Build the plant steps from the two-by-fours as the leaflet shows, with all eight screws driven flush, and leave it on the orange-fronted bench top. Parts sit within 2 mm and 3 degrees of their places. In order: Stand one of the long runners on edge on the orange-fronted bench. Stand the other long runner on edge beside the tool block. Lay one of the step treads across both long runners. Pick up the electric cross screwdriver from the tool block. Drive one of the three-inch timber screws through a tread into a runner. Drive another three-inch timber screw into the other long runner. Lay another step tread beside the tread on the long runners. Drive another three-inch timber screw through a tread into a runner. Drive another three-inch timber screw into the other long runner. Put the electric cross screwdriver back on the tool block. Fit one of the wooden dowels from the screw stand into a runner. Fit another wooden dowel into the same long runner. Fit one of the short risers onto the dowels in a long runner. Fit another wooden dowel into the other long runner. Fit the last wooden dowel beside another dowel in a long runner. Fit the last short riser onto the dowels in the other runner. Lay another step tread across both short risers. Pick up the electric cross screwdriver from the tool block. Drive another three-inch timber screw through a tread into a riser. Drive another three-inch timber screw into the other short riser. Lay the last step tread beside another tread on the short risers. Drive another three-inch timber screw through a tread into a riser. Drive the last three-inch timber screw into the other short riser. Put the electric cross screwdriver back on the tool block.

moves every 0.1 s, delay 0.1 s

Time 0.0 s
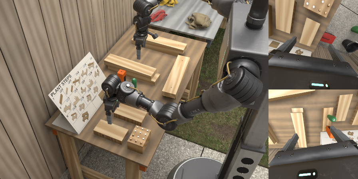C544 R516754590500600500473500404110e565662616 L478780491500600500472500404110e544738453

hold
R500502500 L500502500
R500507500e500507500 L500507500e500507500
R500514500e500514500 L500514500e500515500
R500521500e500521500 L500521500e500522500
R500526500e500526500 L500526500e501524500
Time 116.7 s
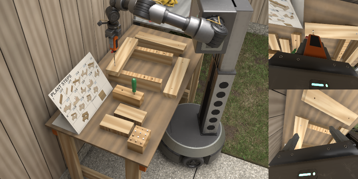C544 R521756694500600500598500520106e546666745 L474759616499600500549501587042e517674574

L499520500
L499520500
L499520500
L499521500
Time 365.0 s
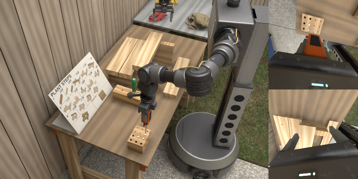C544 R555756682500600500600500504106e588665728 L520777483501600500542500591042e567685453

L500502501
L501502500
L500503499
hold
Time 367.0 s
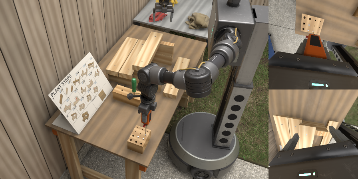C544 R555757682500600500600500504106e588665728 L520778483500600500542500591042e567687452

L500487500
L500483500
L501482501
L500481501
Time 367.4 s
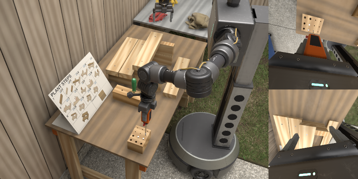C544 R554757682500600500600500504106e588665728 L520774483501600500542500591042e568686452

L500481501
L499481500
L500481500
L500480500
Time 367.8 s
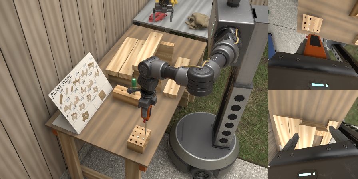C544 R555757682500600500600500504106e588665728 L520768483500600500542500591042e569683452

L500479501
L501478501e503489501
L500479500e503487502
L501482500e503486502
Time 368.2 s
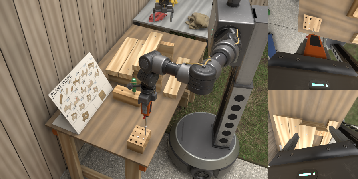C544 R555757682500600500600500504106e588665728 L520760483500600500542500591042e570681452

L500489500e501491502
Le500496501
hold
L500498500
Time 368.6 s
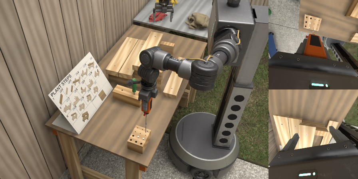C544 R555757682500600500600500504106e588665728 L520756483501600500542500591042e570677453

hold
L501492504e500493502
L500481510e499484506
L499472525e493475513
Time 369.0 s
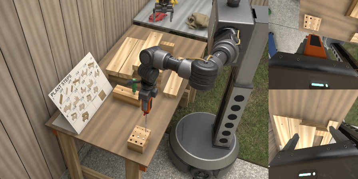C544 R555756682500600500600500504106e588665728 L520754484500600500542500591042e570677453

L499470544e485471521
L498472560e478467529
L498474567e476462538
L498476569e476463542
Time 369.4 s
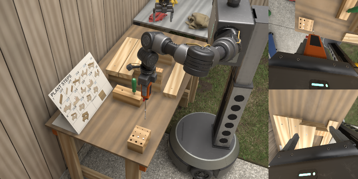C544 R555756682500600500600500504106e588665728 L520744501500600499542501591042e565666460

L498476569e476467545
L499476569e477472546
L498476569e478475549
L498476570e480476551
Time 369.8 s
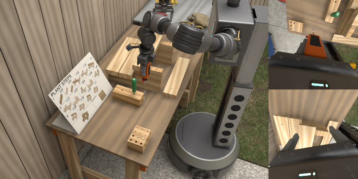C544 R555757682500600500600500504106e588665728 L519735527500600499542501591042e556653477

L497475570e482478554
L498476570e486480555
L498476570501500500500e489482558
L498476569e492484559
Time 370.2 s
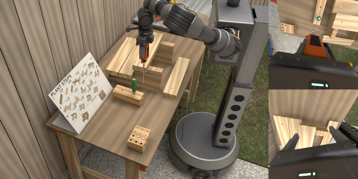C544 R555757682500600500600500504106e588665728 L518726554501600499542500591042e549644498

L498475569e496484561
L498477567e504481564
L498480565e508483564
L499488559
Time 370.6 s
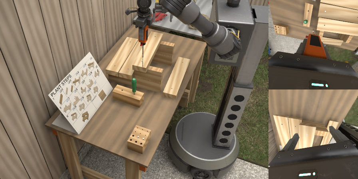C544 R554757682500600500600500504106e588665728 L518717580501600500542500591042e548638522

L499499552
L499511537
L499520520
L499519506
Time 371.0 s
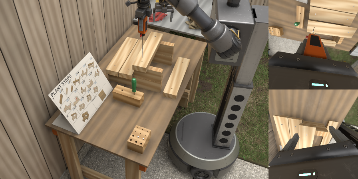C544 R555757682500600500600500504106e588665728 L517718599501600500542500591042e548637542

L500511500
hold
hold
hold
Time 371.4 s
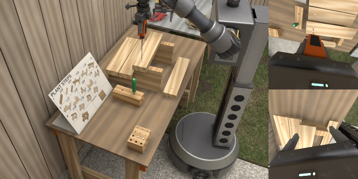C544 R554757682500600500600500504106e588665728 L517722599500600500542500591042e546640544

hold
L500499499
L500500498
L501500497
